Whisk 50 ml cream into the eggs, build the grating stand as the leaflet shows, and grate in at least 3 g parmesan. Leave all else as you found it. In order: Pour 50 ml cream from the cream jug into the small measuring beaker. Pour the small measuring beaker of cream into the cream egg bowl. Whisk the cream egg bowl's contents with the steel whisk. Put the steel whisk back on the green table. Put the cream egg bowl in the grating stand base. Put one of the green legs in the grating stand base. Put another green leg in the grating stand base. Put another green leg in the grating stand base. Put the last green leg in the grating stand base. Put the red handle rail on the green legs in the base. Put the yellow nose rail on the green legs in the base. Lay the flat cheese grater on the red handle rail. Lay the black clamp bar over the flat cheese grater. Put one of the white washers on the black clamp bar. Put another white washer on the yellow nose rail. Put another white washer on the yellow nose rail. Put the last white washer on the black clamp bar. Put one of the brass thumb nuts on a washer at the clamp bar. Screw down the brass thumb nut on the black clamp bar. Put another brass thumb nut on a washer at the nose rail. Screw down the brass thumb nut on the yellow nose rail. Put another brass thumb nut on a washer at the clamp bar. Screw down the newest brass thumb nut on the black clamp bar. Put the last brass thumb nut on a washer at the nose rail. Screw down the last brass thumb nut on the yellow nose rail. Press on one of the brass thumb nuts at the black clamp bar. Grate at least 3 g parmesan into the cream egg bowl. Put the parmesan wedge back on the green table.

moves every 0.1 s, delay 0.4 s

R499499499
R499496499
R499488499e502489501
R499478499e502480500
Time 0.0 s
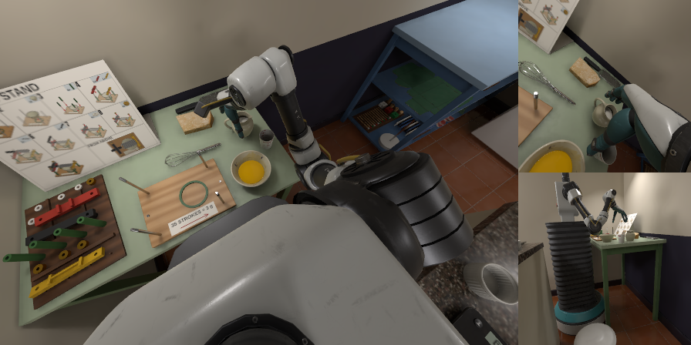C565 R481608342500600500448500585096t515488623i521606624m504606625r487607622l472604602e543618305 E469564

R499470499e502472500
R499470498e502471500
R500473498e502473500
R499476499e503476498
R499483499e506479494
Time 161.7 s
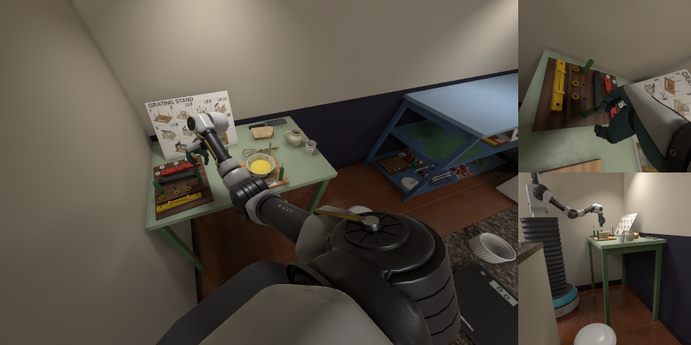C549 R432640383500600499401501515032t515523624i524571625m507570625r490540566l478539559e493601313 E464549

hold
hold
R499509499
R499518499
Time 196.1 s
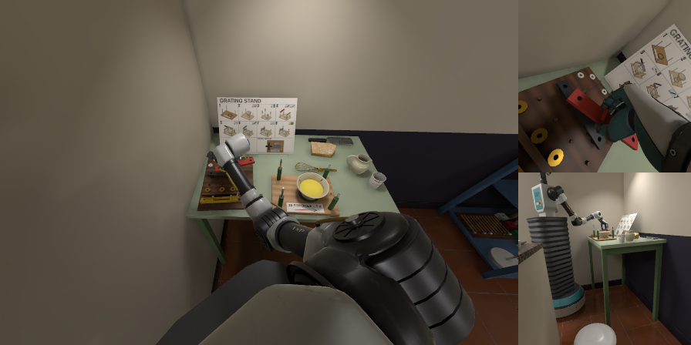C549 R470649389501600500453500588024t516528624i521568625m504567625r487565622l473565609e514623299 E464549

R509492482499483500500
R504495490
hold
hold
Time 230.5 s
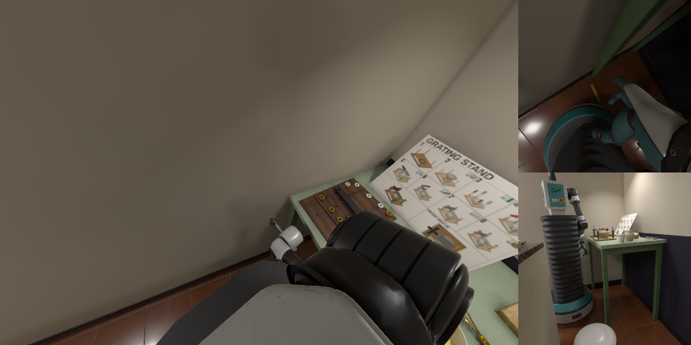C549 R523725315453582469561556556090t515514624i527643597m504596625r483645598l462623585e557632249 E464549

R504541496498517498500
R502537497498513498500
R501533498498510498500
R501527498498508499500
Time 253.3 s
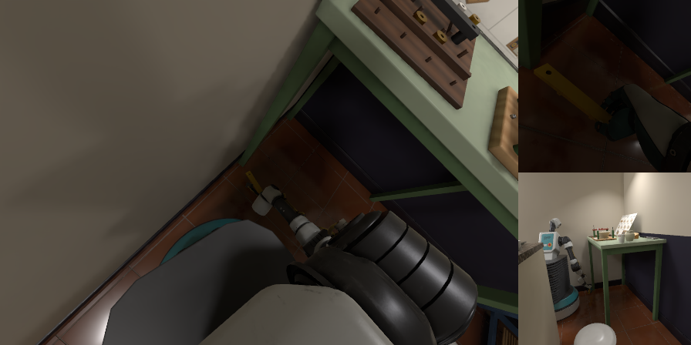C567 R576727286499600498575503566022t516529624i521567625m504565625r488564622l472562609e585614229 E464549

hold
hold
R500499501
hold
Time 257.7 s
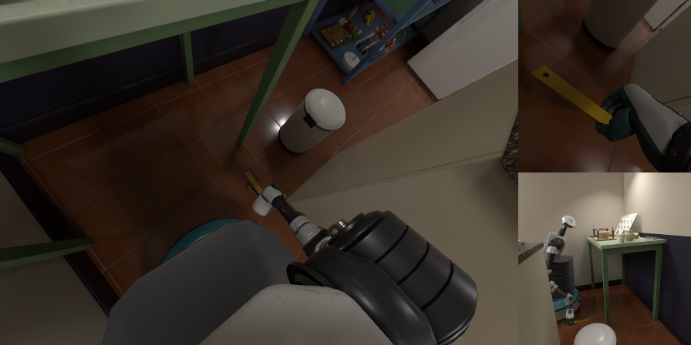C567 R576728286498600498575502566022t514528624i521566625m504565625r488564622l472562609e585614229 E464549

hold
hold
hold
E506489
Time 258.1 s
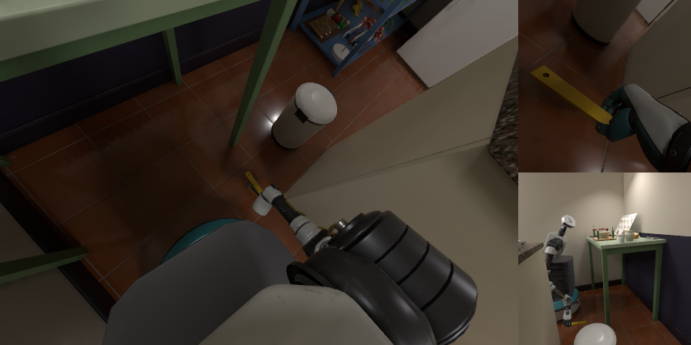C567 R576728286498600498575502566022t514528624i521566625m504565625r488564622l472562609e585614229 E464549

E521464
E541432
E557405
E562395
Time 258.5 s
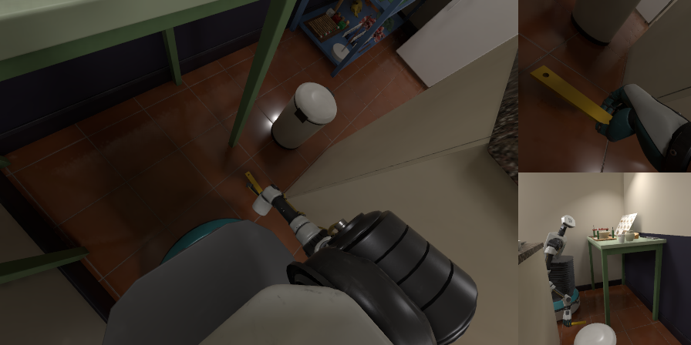C567 R576728286498600498576502565022t514528624i521566625m504565625r488564622l472562609e585614228 E464548

Rt500532487m500487494 E555406
E538436
hold
hold
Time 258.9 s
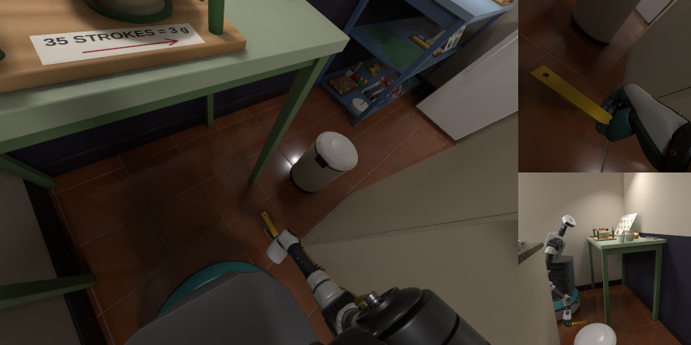C558 R584731270498600499584502554022t514528624i521566625m504565625r488564622l472562609e585617212 E473533

hold
hold
hold
hold
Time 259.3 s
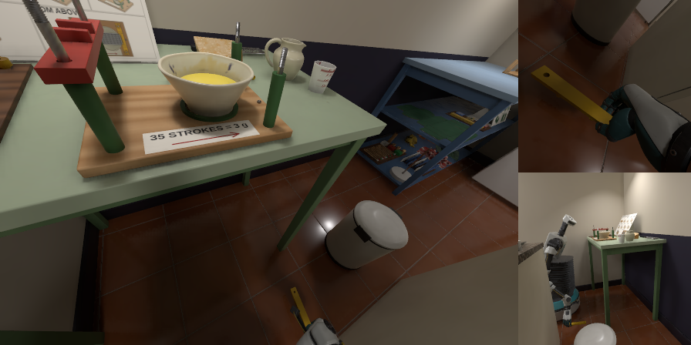C546 R591735254498600499591502541022t514528624i521566625m503565625r488564622l472562609e583622196 E483518

R503488502500498497500
R506477503499496494500
R508464505498495490500
R508456506497494488500
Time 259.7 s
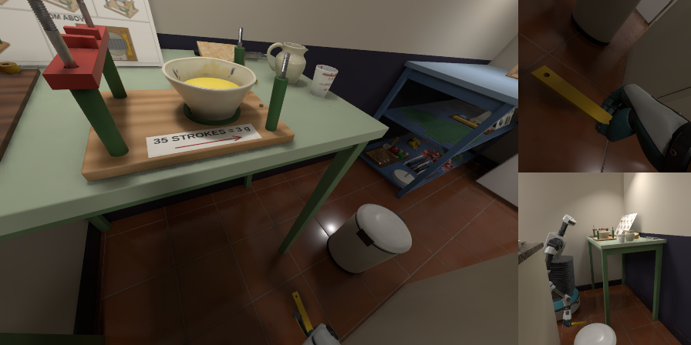C546 R591735253498600499591502541022t514528624i521566625m503565625r488564622l472562609e583622196 E483517

R506449509498494487500
R504445511499494487500
R502444514501495486500
R500444516503496486500
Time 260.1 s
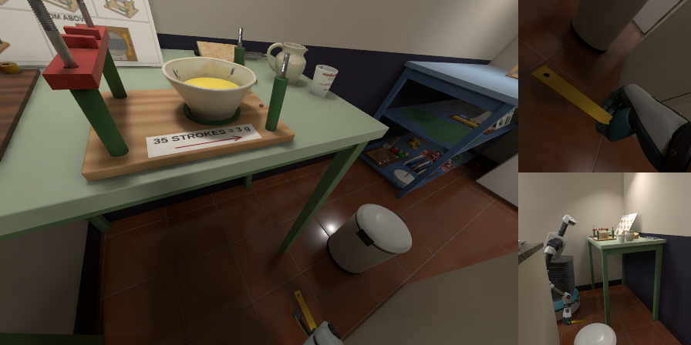C545 R594724255509600497589494546022t514528624i521566625m503565625r488564622l472562609e586619192 E483517

R500446519506498487500
R500447521509500487500
R500449524511501488500
R500449525512502488500
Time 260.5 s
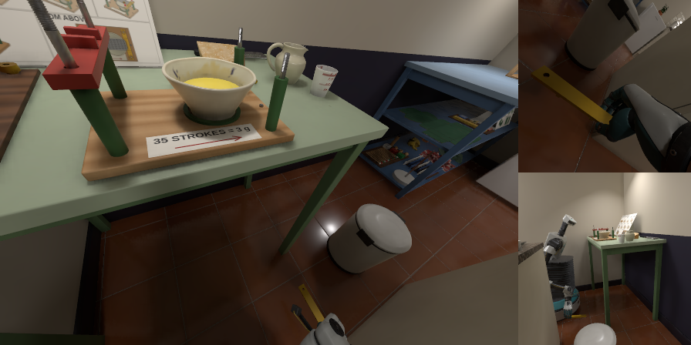C545 R595707259524597497584481551022t514528624i521566625m503565625r488564622l472562609e590616188 E483517

R501450525514503488500
R502449525515503488500
R502450524516504489500
R503451523517504489500
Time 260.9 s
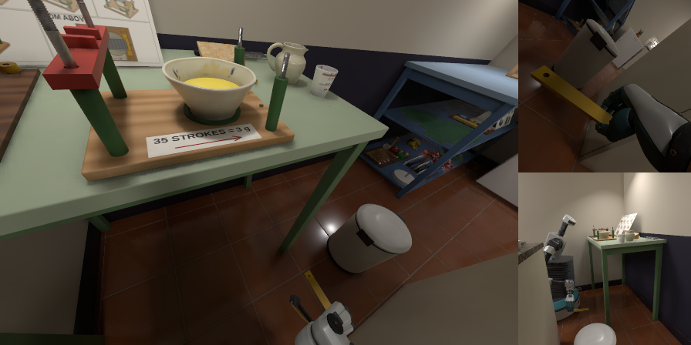C545 R596687268539592508579463549022t514528624i521566625m503565625r488564622l472562609e591614186 E483517

R503452522518505489500
R503453520518505490500t501532488
R503453519517505490500
R503453517517505490500
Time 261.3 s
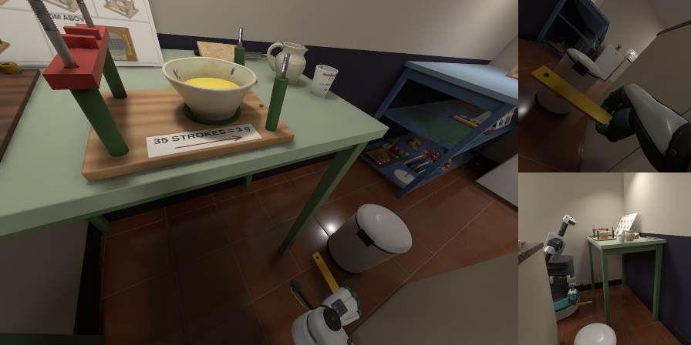C545 R598666279554581524573441534022t514528624i521566625m503565625r488564622l472562609e588617188 E483517

R503453515517505490500
R503453513518505490500
R503454511517505489500
R503453510517505489500
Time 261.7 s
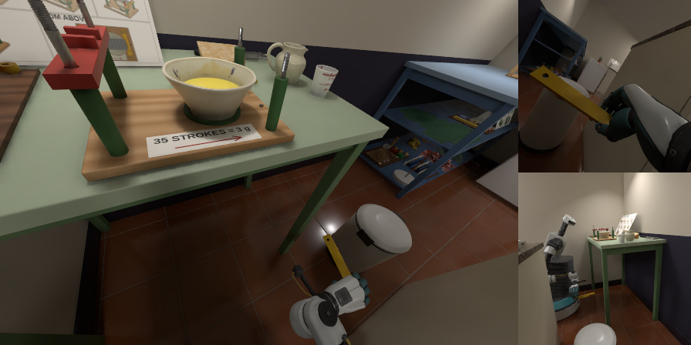C546 R599651286564568535567428517022t514528625i521565625m503564625r488564622l472562609e585619190 E483517

R502454508517504489500
R501453507517504489500
R500454505517504488500
R499453504516505488500t502534487
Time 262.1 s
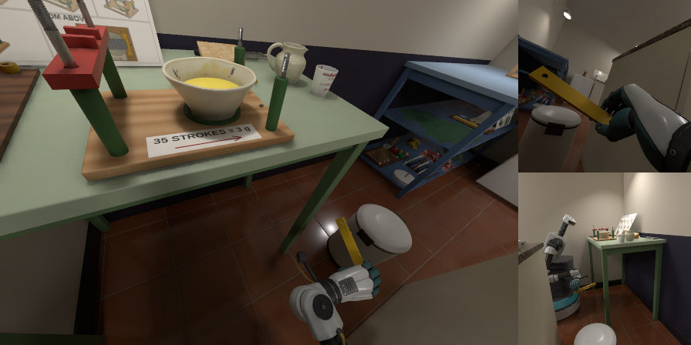C546 R601631291575548544556418494022t514527625i521565625m503564625r488564622l472562609e581622195 E483517

R498454502516504487500
R497453501516504487500
R496454500515504486500
R494455499514505485500
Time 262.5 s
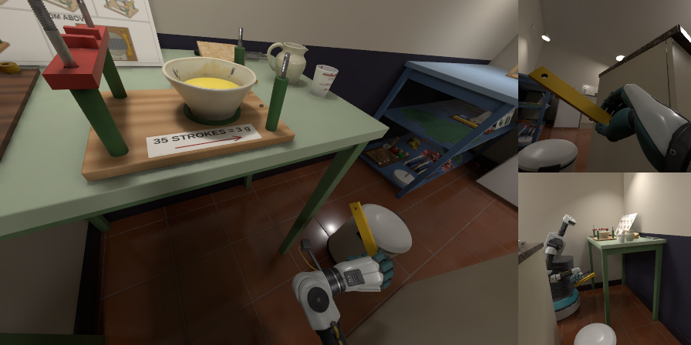C546 R602614294583527548543414473022t514527625i521565625m503564625r488564622l472562609e578625199 E483517

R493455498513504485500
R491456498513504484500
R490457497512504484500
R488458497511505483500
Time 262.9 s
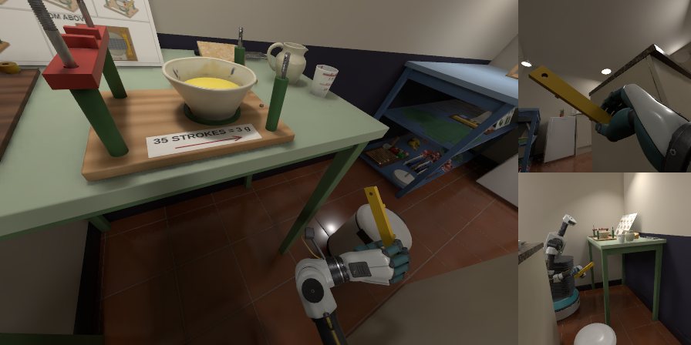C546 R601596294589502546526415454022t514528625i521565625m503564625r488564622l472562609e575626205 E483517

R486459496510505483500
R484459496509505482500
R483461496508504481500
R482463497507505481500
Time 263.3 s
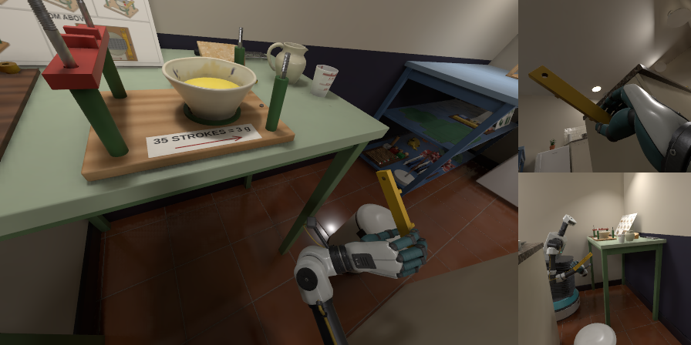C546 R598582293589481541509419442022t514528625i521565625m503564625r488564622l472562609e573627209 E483517

R480465497507505481500
R479467498506506482500
R477469499504506481500
R477471500503507481500t503533487
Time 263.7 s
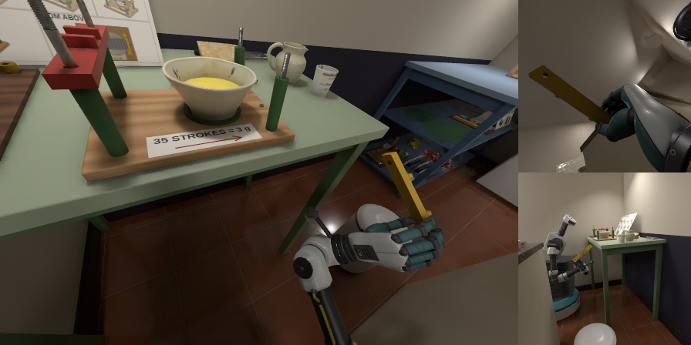C546 R592566292584456532487426434022t514528625i521565625m503564625r488564622l472562609e573627215 E483517

R476474501503507481500
R476476502503508481500
R475478503502508481500
R475480504501509481500
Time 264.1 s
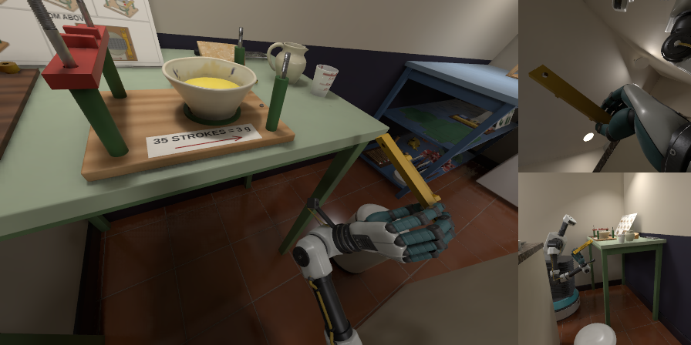C546 R583554291573436522465436431022t514528625i521565625m503564625r488564622l472562609e574627221 E483517

R475483505500509482500
R475485506500509482500
R475487507500510482500
R475488509500510482500
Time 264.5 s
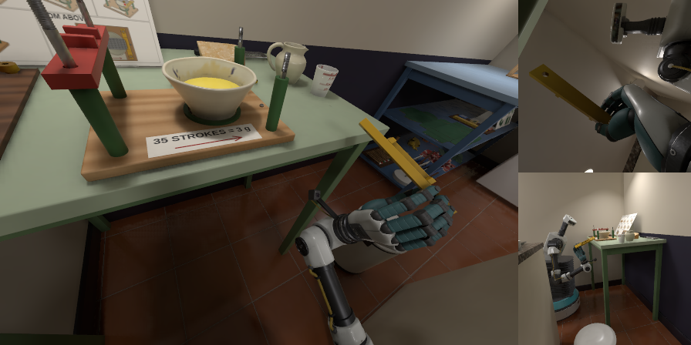C546 R574545292557419513444449434022t514528625i521565625m503564625r488564622l472562609e577625226 E483517

R476491510500511483500
R478492511500511483500
R478494512500512483500
R479496512500511483500
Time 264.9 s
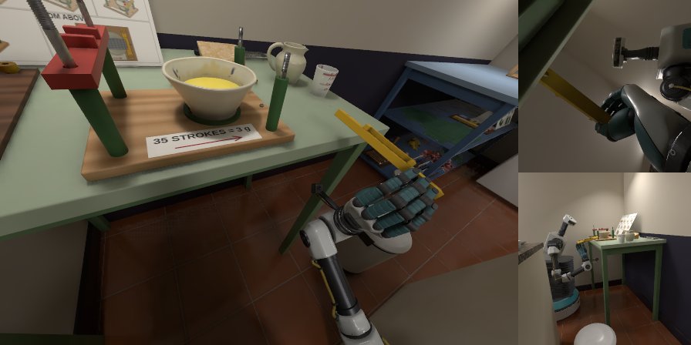C546 R562539295536407507424467444022t515528625i521565625m503564625r488564622l472562609e581622232 E483517

R480498513500512484500
R482498513501511485500
R488498508501508490500
R494498503
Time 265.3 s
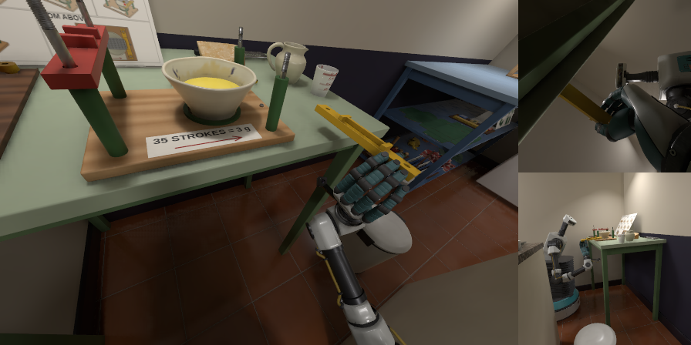C546 R555537299519402503413482454022t515528625i521565625m503564625r488563622l472562609e585620235 E483517

hold
hold
hold
hold
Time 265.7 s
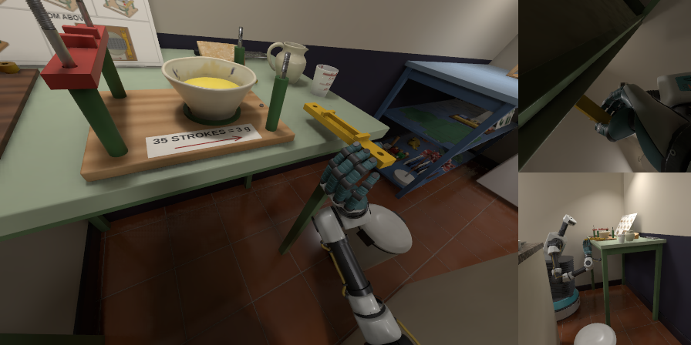C546 R548537303502400501406497466022t515528625i521565625m503564625r488563622l472562609e588617238 E483517

hold
R499497497
R499497496
hold
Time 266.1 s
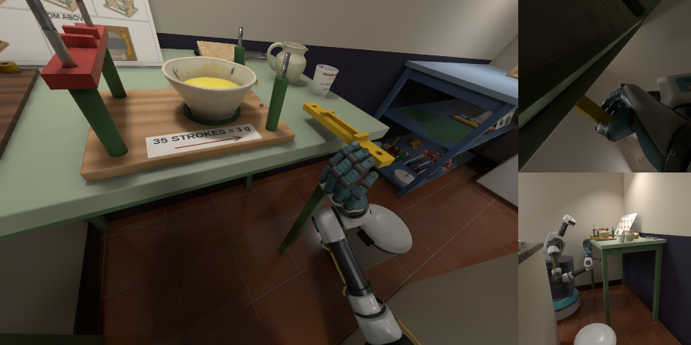C546 R548537303502400501406497466022t515528625i521565625m503564625r488563622l472562609e588617238 E483517

hold
hold
R498501506501498500500
R496503513502496501500
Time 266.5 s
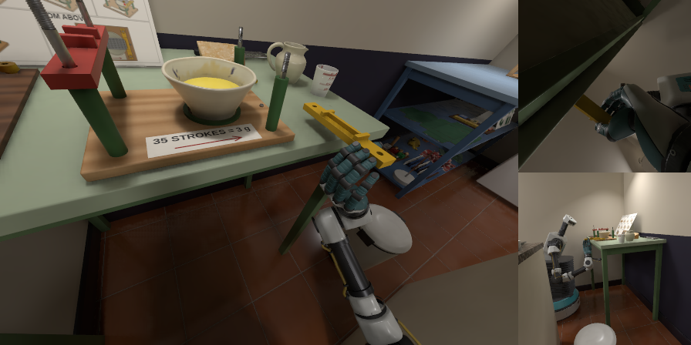C546 R548537302502400501406497466022t515528625i521565625m503564625r488563622l472562609e588617237 E483517

R494504518502495501500
R493504517502495501500
R495504512502496501500
R496505508502497501500
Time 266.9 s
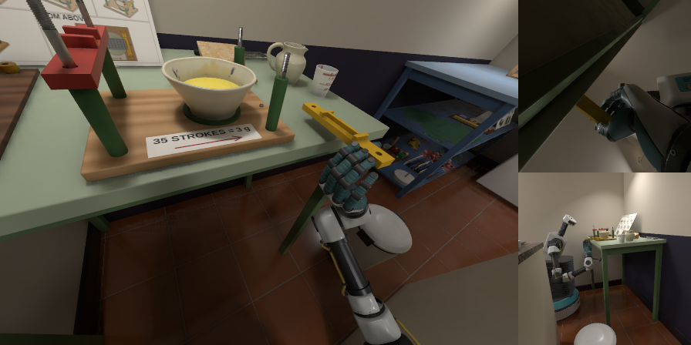C546 R548538304502400501407498465022t515528625i521565625m503564625r488563622l472562609e588617238 E483517

R498506504
R499507501500499500500
hold
R499501499
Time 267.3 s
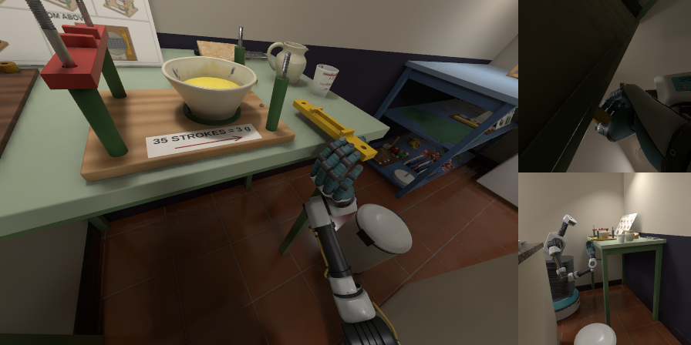C546 R546540310504400498409497459022t515528625i521565625m503564625r488563622l472562609e577619246 E483517

hold
hold
hold
R500499499
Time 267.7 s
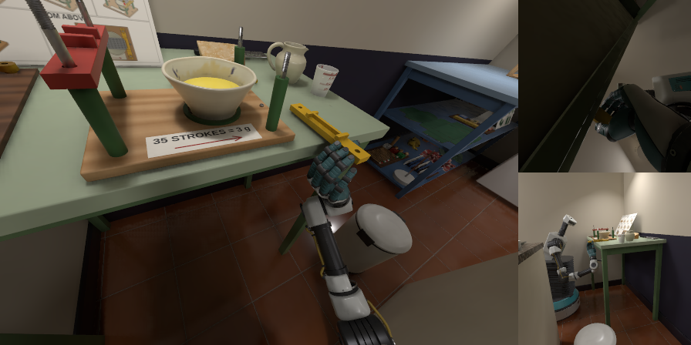C546 R546543310504400499409497458022t515528625i521565625m503564625r488563622l472562609e576619246 E483517

R500500499
R500502499
R499503499
R499503499
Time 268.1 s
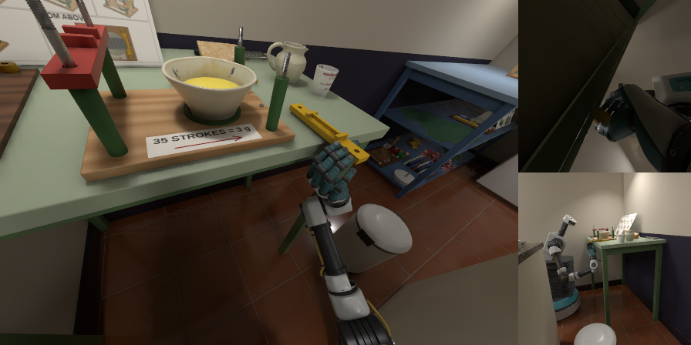C546 R546543311504400499409497458022t515528625i521565625m503564625r488563622l472562609e575619246 E483517

R499503498
hold
R499497499
hold
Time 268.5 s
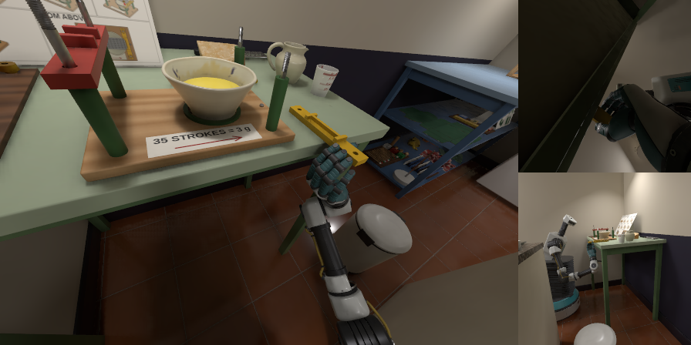C546 R546545311504400499409497458022t515528625i521565625m503564625r488563622l472562609e575620246 E483517

R500497499
hold
hold
R499498499
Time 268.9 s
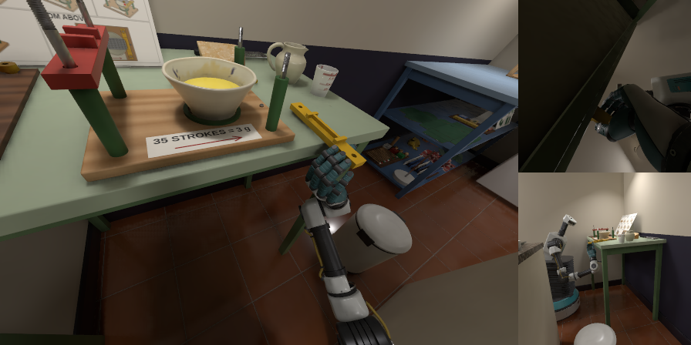C546 R546545311504400498409497458022t515528625i521565625m503564624r488563621l472562609e575620246 E483517

Rt501526491i500487496m501491497r500497499
Rt500509498i500496499m501497499r500499500
Rt500499500i500501500m500501500r500501500l500501500
Rt500497500i500503500m499503500r500503500l500504500
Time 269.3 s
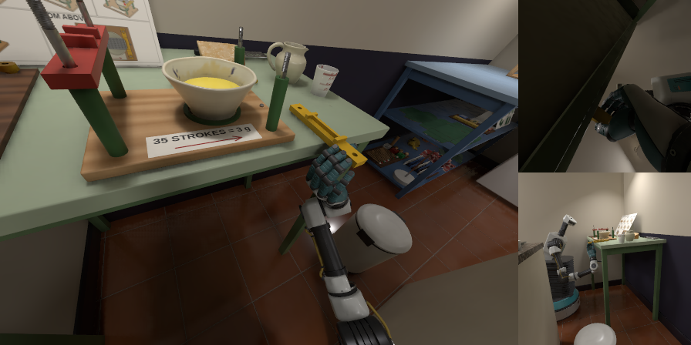C546 R546545311504400499409497458022t515528625i521565625m503564624r488563621l472562609e575620246 E483517

Rt500495500i500505500m499505500r500505500l500506500
Rt500485499i500516500m500515500r500515500l500516500
Rt500488499i500512500m501512500r500512500
Rt500493499i500507500m501508500r500510500l501511500
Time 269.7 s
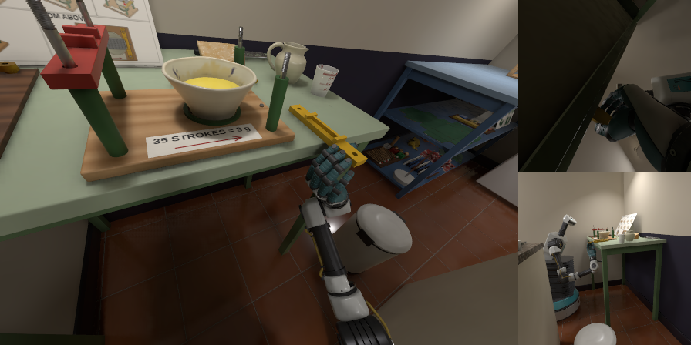C546 R546545311504400499409497458026t515525625i521567625m503566625r487565622l472563609e575620246 E483517

Rl500506500
Rt500501500l500503500
hold
hold
